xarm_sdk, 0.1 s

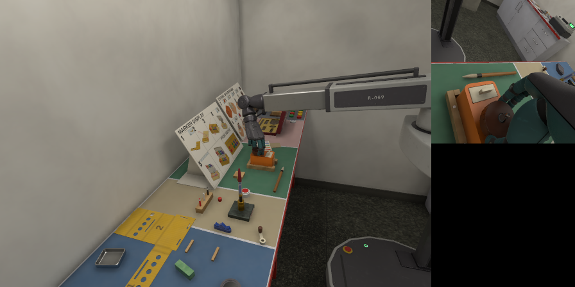R 670 -93 885, 3 -4 -100, -52 85 -5, 49, tips 15 15 122, 23 80 123, 6 79 123, -8 30 72, -17 31 63. Base. Camera 506 902 1413, 32 -84 -43, -95 -31 -9
arm.set_servo_cartesian([669.5, -92.9, 885.0, -177.0, 0.1, -148.4])
arm.set_gripper_position(450)
arm.move_thumb(15.4, 15.1, 122.0)
arm.move_index(23.5, 79.6, 122.8)
arm.move_middle(6.4, 79.4, 122.8)
arm.move_ring(-8.3, 29.7, 72.4)
arm.move_little(-16.8, 30.5, 63.3)
base.move(0.0, 0.0, 0.0)

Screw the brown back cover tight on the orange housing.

arm.set_servo_cartesian([669.5, -92.9, 885.3, -177.0, 0.1, -148.4])
arm.set_gripper_position(318)
arm.move_thumb(16.3, 34.9, 117.5)
arm.move_index(22.6, 71.6, 122.2)
arm.move_middle(6.2, 67.2, 119.9)
arm.move_ring(-8.3, 28.7, 68.4)
arm.move_little(-15.7, 30.0, 59.8)
base.move(0.0, 0.1, 0.0)
